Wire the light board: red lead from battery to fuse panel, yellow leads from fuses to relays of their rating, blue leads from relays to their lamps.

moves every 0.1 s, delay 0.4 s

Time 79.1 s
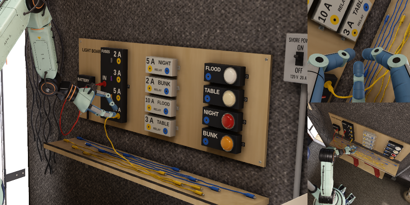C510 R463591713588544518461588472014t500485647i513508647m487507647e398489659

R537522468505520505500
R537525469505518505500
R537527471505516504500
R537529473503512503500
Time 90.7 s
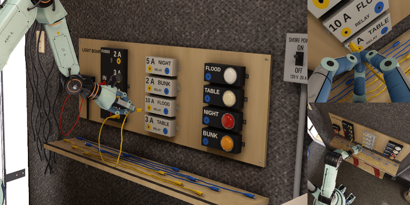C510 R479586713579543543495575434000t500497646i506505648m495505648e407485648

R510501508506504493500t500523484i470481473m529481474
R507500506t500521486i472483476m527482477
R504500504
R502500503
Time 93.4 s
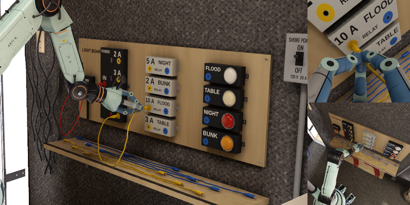C510 R485586719584533542499581441000t500498645i506506648m495507648e411492654

Rt500518489i475484480m524484481
Rt500519488i474484479m525483480
Rt500520487i473483478m526483478
hold
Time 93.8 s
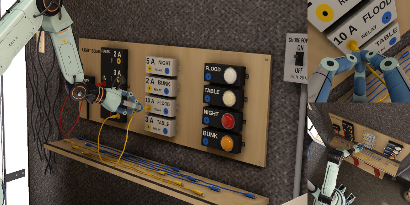C510 R485586719585532543499581441000t500497647i506505648m495506648e411491654

R499500499t500513491i480487484m519487485
R500500500t500499497i495496494m504495494
R499500499t500489500i506502498m493501498
R496499497t500490500i507503498m492503499
R488496491t500492501i506505499m493504500
R481495485499500501500i504503501m496503501
R473497479494498504500i501501501
R467500474489496508500m501500500
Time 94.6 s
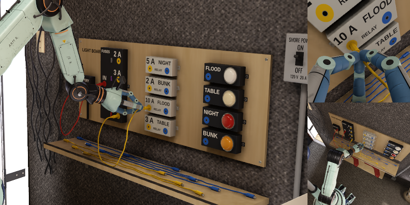C510 R485586719585532543499581441001t500493645i508504647m492505647e411492654

R462504471485494511500
R462507473485493511500
R476505484490495508500
R491502495
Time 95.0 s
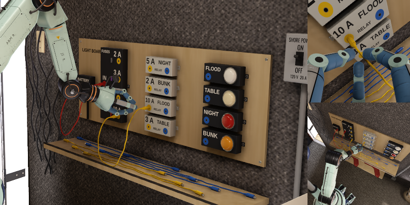C510 R478585713583535543498579438015t500485646i514508647m486508647e407486650

hold
hold
R483505491493494506500t500505500i496497500m504497500
R465512483487489513500
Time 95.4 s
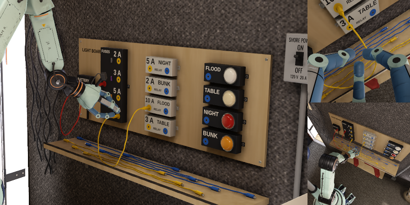C510 R463587702574553541495566425014t500485646i513508647m487508646e400477640

R458515482485486516500i495497500m504497500
R459518486486485517500t500505500i495497500m504497500
R462521492488484517500t500505500i495497500m504498500
R464522496489483518500i495497500m505498500
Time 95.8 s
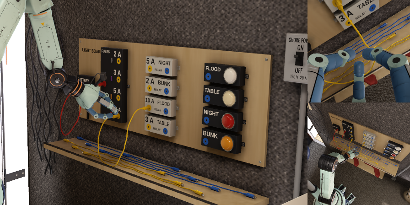C510 R460589701570558541495561421013t500486646i513507647m488508647e398476638

R471522501492485517500t500502499i496498498m503498498
R476522505494486515500t500505498i493496496m506496497
R480524508494486515500i493496496
R483526516497485517500m506497497
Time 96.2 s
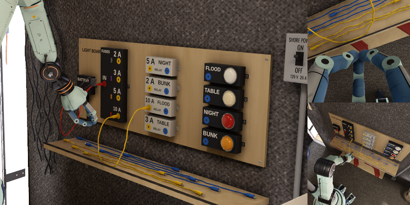C510 R442597694545580539501544410001t500492647i507504647m492504647e394472631

R487529523500485518500
R495530532505484518500
R502531537508483518500
R510529541511484516500
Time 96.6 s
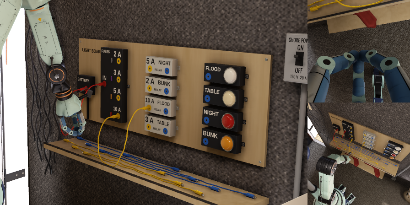C510 R430607696518592536513534407000t500493647i506504647m493504647e398475635

R516527542515485514500
R522524542518487511500
R526520540519488508500
R527517537519490504500
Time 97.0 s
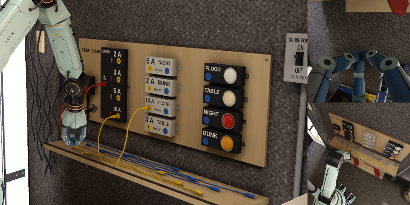C510 R426619708484590540524543413000t500493647i506504648m493504647e412488648

R526513532517493501500
R523509526514495500500
R519505518510497499500t500506497i492495495m508495496
R511503510t500507496i491495494m509495495
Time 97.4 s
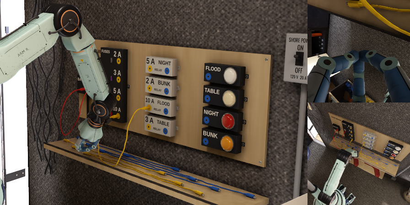C510 R433629727460575553532566432000t500493647i506504648m493504647e427510658

hold
Ri491495495
hold
hold
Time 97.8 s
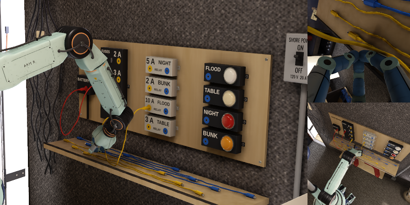C510 R442633738453563563536578449000t500493647i506504648m493504647e434526661

Rt500506497m508495495
Rt500502498i495497497m504497497
Rt500496499i502501498m498501498
Rt500493500i506504499m494504500
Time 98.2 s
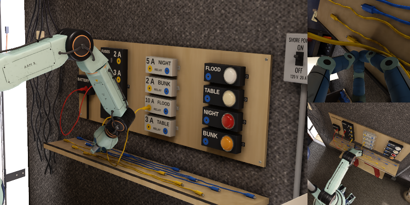C510 R443633739454562564537579450000t500493647i506504647m494504647e434527661

Rt500493500i506504500m494504500
hold
Rt500498500
hold
R500500501i501500500
R497502507
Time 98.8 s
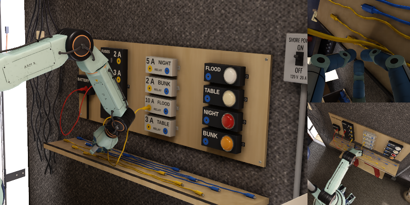C510 R443633739454562564537579450011t500486647i511507646m489507646e434526661

R494505512500499500500
R493506514
R494506513500499500500
R494507511
R496509508
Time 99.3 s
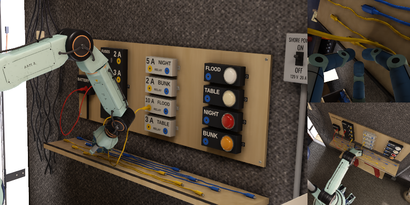C510 R443633741454562564537579450014t500485647i512507647m487508647e434527662

R497509504
R499507501
R500503500
hold
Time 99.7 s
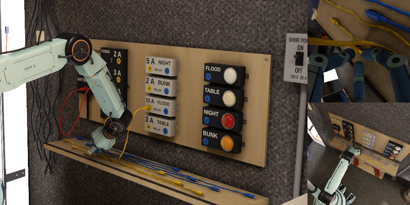C510 R440636746453562563537578451014t500485647i513507647m487508647e433531665

Ri501502500
hold
R500501500t500505500i496499500m504497500
R500504500
